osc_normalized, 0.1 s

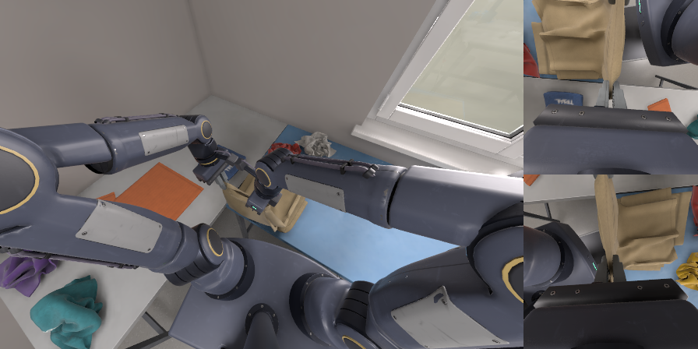R 254 107 1046, 3 21 -98, 98 -21 -1, 7. L 283 239 1046, -5 -20 -98, -98 21 1, 6. Base. Camera 36 23 1555, 53 18 -83, 32 -95 0

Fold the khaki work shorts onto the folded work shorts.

[0.067, -0.013, -0.021, 0.011, 0.035, 0.010, 0.91, 0.063, -0.015, -0.021, -0.003, 0.031, -0.006, 0.93, 0.000, 0.000, 0.000]
